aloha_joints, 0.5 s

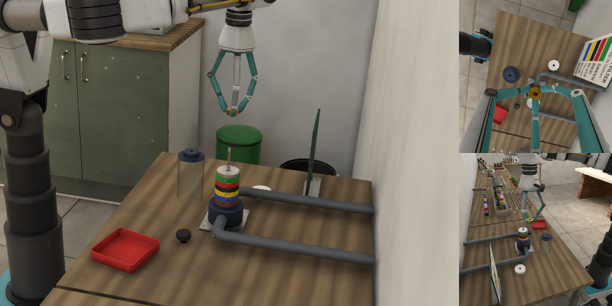R joints 100 19 -91 73 -82 95 -116, 581 0 253, -1 0 -100, 98 -18 -1, 23, tips 0 -18 199, 16 9 199, -16 9 199. Torso joints 389. Base. Camera 918 -1272 739, -23 88 -41, 96 28 5
[1.747, 0.340, -1.591, 1.267, -1.439, 1.653, -2.031, 0.13, 0.000, -0.018, 0.199, 0.016, 0.009, 0.199, -0.016, 0.009, 0.199, 0.389, 0.000, 0.000, 0.000]

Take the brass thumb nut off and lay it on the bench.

[1.610, 0.204, -1.668, 1.247, -1.524, 1.487, -1.323, 0.05, 0.000, -0.002, 0.194, -0.004, -0.004, 0.190, 0.006, -0.003, 0.191, 0.389, 0.000, 0.000, 0.000]
